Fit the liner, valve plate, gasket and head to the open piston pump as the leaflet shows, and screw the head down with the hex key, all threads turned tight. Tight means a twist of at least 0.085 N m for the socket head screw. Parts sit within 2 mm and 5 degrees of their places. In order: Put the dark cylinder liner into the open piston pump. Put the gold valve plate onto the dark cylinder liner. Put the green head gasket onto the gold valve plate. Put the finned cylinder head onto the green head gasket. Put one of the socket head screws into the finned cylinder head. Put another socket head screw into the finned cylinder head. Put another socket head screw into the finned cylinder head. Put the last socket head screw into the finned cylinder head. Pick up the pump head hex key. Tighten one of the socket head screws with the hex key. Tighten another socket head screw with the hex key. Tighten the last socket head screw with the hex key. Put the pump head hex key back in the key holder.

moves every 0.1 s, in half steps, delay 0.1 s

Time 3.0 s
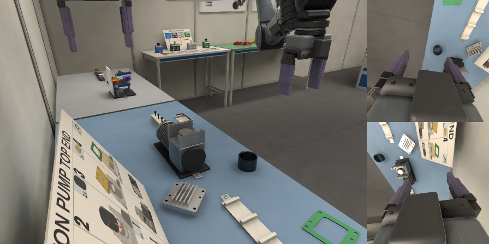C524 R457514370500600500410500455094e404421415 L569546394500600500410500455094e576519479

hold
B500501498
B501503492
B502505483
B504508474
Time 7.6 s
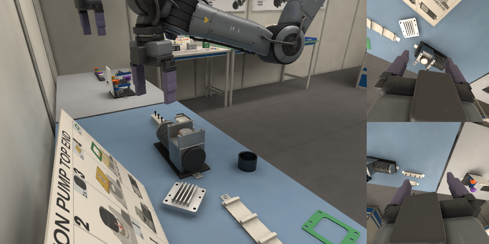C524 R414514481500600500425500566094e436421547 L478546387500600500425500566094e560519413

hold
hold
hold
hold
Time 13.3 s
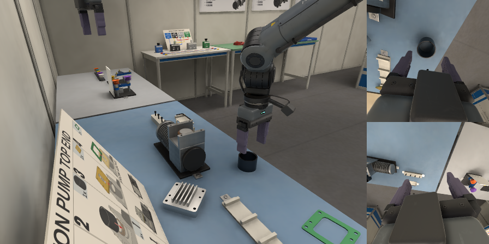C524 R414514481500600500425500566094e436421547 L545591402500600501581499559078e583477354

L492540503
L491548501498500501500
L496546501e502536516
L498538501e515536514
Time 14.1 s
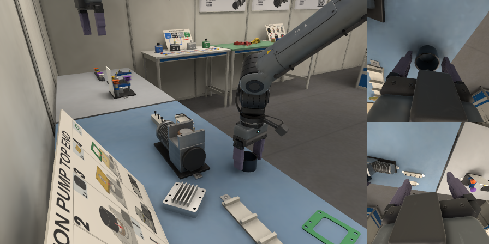C524 R414514481500600500425500566094e436421547 L543606402500600500581500559078e583488359

L502500499
hold
L500500500500500500460
L500500500500500500460
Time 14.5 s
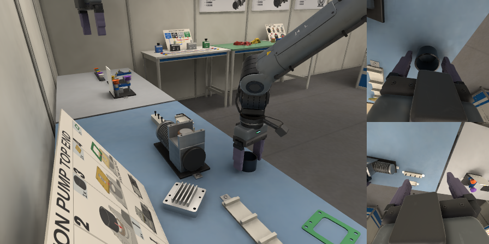C524 R414514481500600500425500566094e436421547 L544606402500600500581500559078e583488359

L500500500500500500460
hold
L500500500500500500460
L500500500500500500490
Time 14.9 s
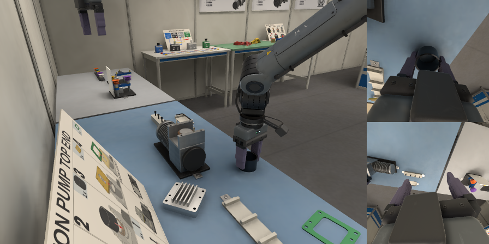C524 R414514481500600500425500566094e436421547 L543606402500600500581500559057e583488359

L500500500500500500490
L500500500500500500490
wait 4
L500490500
L500478500
L496458498
L491436501500502500500
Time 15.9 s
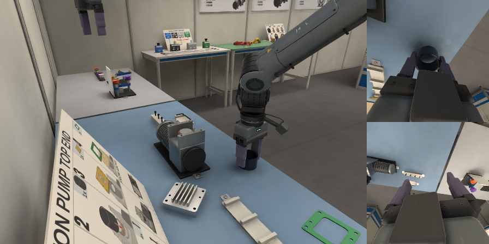C524 R414514481500600500425500566094e436421547 L544604402500600500581500559056e583487359

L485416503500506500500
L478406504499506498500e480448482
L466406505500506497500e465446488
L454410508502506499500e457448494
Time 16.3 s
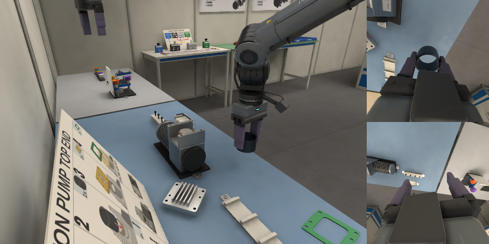C524 R414514481500600500425500566094e436421547 L541586403500600499582501557056e582478355

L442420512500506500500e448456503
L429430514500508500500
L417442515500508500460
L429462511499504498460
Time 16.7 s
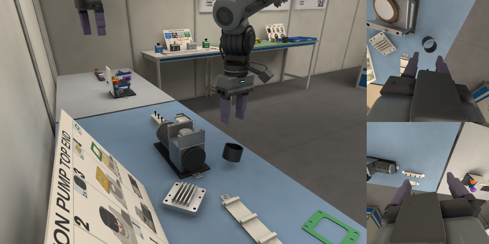C524 R414514481500600500425500566094e435420547 L528568405500600500585500552046e572468355

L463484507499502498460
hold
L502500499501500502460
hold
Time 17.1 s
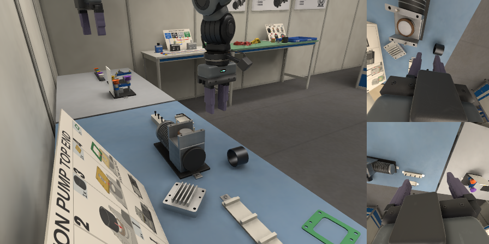C524 R414514481500600500425500566094e435420547 L519563407501600499587500550025e563465358

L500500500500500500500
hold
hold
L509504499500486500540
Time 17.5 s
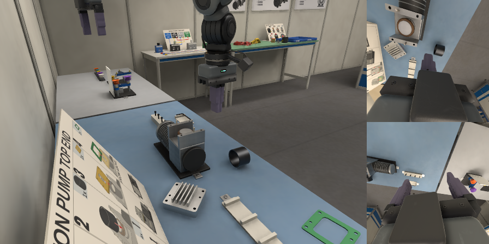C524 R414514481500600500425500566094e435420547 L519563407500600500586500550000e564465358

L519510499500470500540
L534520500500450500540
L546528499500432500540
L550538498500420500540
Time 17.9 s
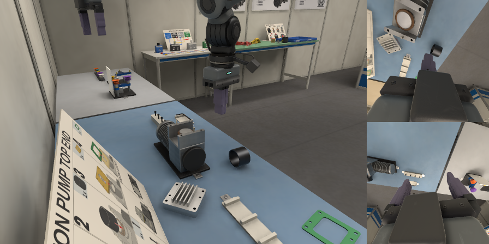C524 R414514481500600500425500566094e435420547 L521565407500600500577500563000e568468357

L548544498500416500540e546540496
L542548500500414500540e543538498
L536552499500414500532e541540502
L526556499500418500500e537544508
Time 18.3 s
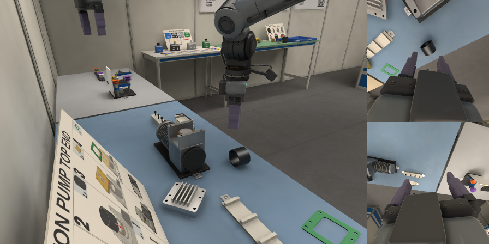C524 R414514481500600500425500566094e435420547 L533575406500600500519500598061e578477356

L517554500500424500500e531542512
L510542500500442500500e521530509
L504526499500462500500
L502512499498482501500
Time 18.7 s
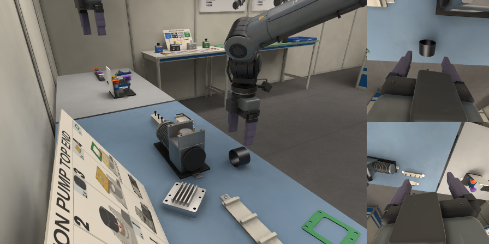C524 R414514481500600500425500566094e435420547 L537586406501600500464500593078e584485358

hold
hold
hold
hold
L500500500
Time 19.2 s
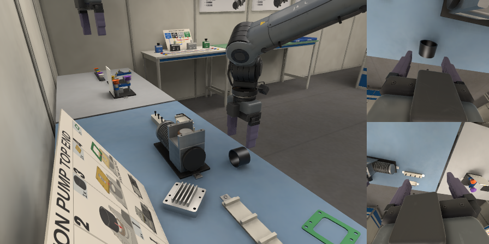C524 R414514481500600500425500566094e435420547 L538588406500600500457500590078e585487358

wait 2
L500510500
L499524498
L499536498
L500542497
